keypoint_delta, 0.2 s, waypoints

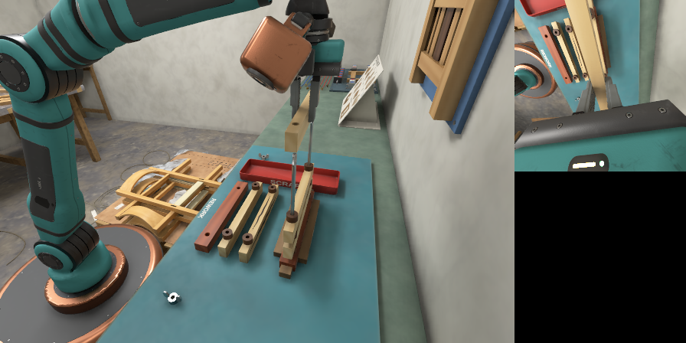R 79 166 453, 0 100 0, 95 0 -32, 19. Camera 1270, -2 54 84, 100 4 0

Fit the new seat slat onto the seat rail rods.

R500513500518501495482501507
